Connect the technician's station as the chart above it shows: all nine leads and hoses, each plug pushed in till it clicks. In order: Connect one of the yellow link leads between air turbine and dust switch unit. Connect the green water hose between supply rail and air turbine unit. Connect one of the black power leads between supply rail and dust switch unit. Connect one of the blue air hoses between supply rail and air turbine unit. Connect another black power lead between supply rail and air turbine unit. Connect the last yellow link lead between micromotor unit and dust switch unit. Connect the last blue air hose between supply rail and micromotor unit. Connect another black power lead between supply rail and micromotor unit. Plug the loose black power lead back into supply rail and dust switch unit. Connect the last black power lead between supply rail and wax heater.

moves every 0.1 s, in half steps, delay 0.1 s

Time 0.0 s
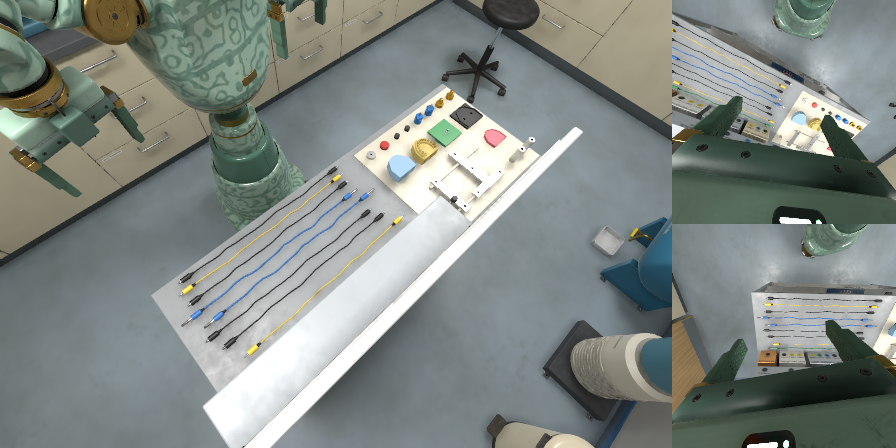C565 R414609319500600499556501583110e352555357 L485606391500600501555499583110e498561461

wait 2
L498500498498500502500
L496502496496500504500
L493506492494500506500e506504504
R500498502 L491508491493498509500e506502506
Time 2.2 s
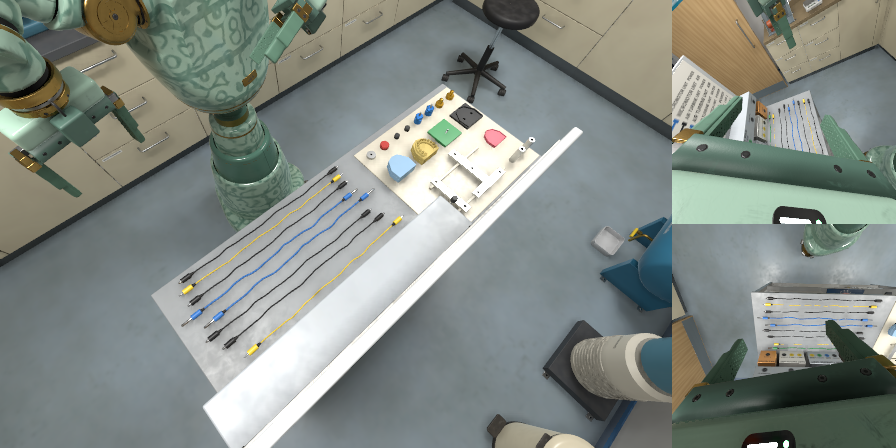C565 R414609319500600499556501583110e353555357 L472596363445536425449556565110e517573475

L582468474494436577500
L601484482498434576500
L618504495499432574500
L629526508503428572500
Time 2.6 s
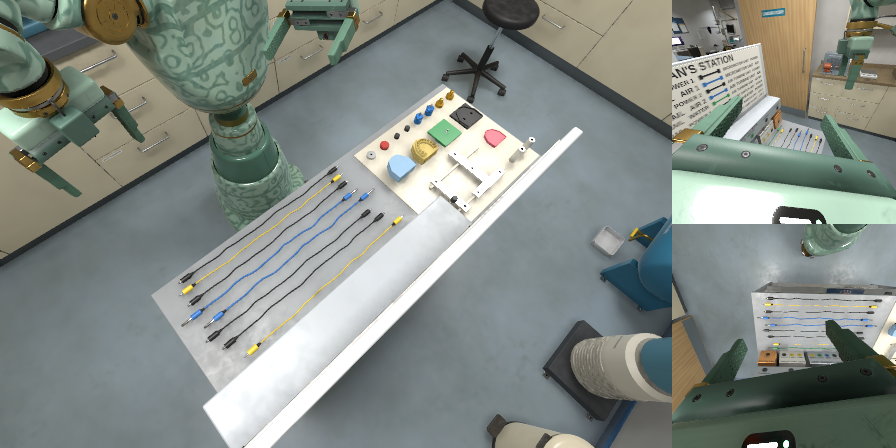C565 R414609319500600499556501583110e352555357 L491592359473511404405516529110e522579482

L634546524507426572500e520530531
L631566542509426568500e520534533
L629586563513424563500e519532535
L618598579516426555500e514526531
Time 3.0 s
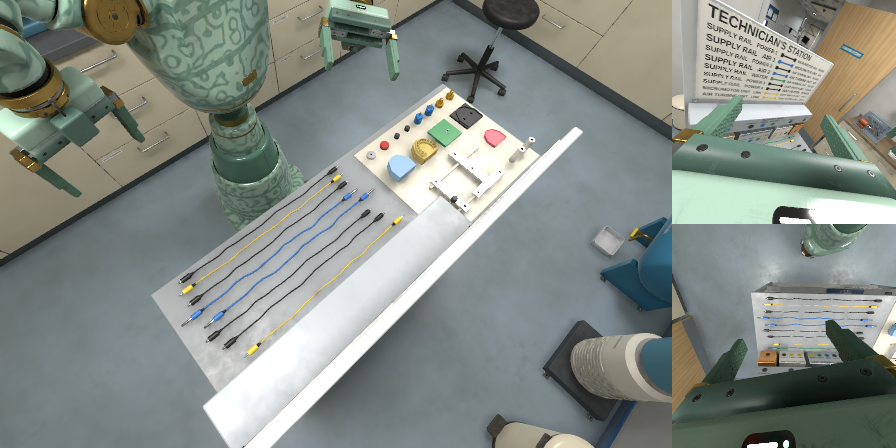C565 R414609319500600499556501583110e352555357 L519604366519516403408467477110e526586489

L607608596520426551500e514530533
L590610610523428544500e512528533
Re500498500 L571608619525432538500e508524527
L557604626528434530500e508520525
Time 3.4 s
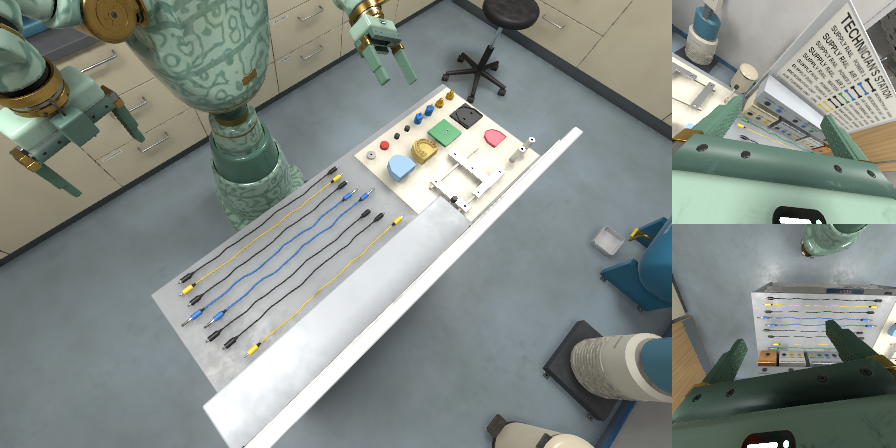C565 R414609319500600499556501583110e352555357 L538627388554542427447449432110e529591496

Re500500502 L542592629530440524500e506520524
L530580630532446520500e506518528
L519566625531452516500e504516522
L511556618531458510500e503516520
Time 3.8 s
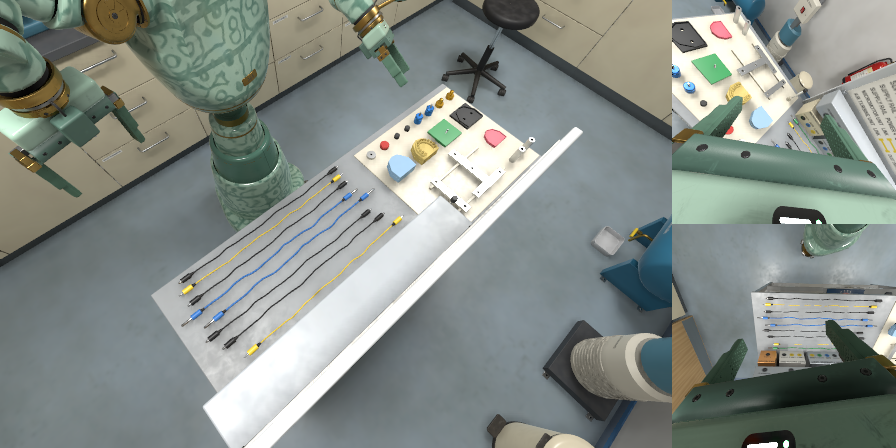C565 R414609319500600499556501583110e353555357 L546645414568563462485461409110e531596502

L504542608531464506500e503516520
L501534600531468506500e501512514
L499524590526474504500e501512518
L496516579524480500500e501508516
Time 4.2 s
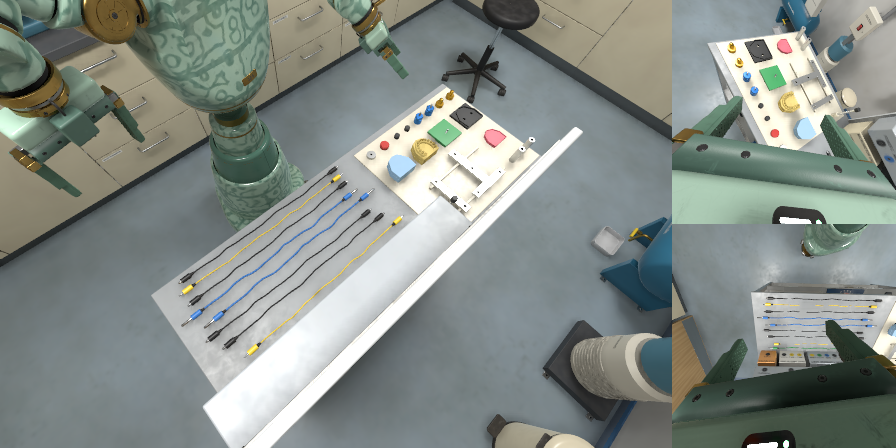C565 R414609319500600499556501583110e352554357 L546652435571570491508480402110e531599507

L495514569524484500500e501512510
L498506554520486501500e501506510
L495506546518490501500e501508508
L497502536514494499500e501508508
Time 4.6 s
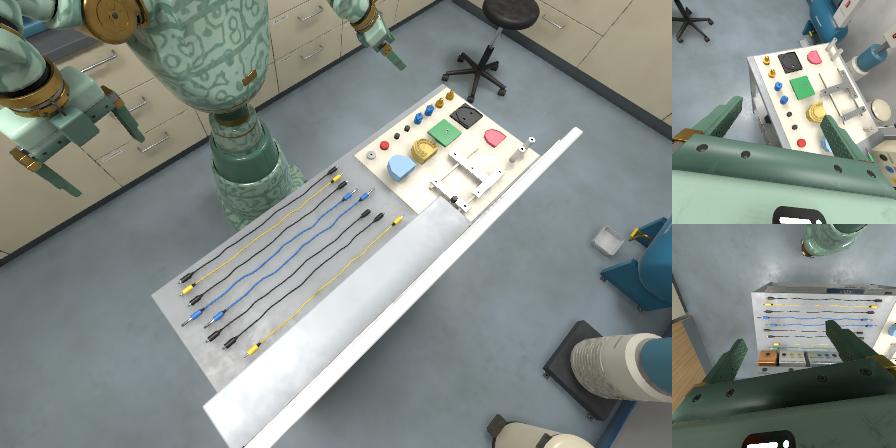C565 R414609319500600499556501583110e353555357 L546655447570570508517494402110e531601509

L498500528510494499500e501504508
L497500520508496499500e500500504
L499500510
hold
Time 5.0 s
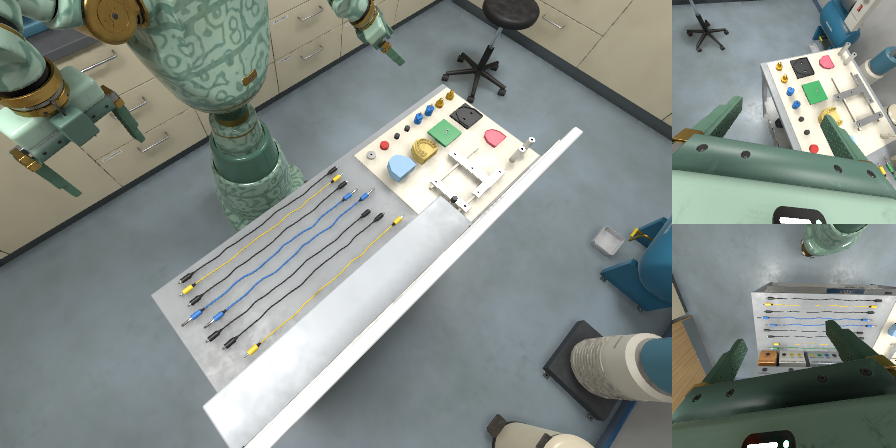C565 R414609319500600499556501583110e353555357 L545655452570570514520500402110e531602510

hold
R498500500
R492506499
R481516493502498500500
R469530488504494498500
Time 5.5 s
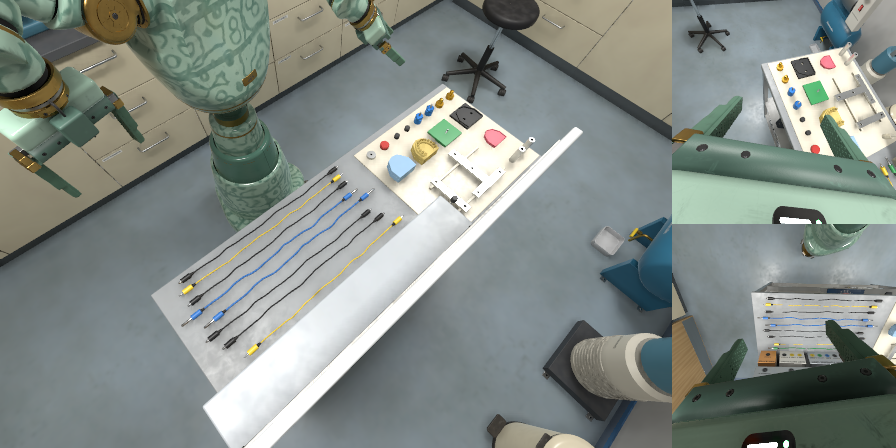C565 R413610318500600500556501583110e351556356 L545655452570570514520500402110e531602510

R459544485506490498500
R455562485508486499500e458566475
R459580489510482499500e460582469
R470598496512474499500e465594466
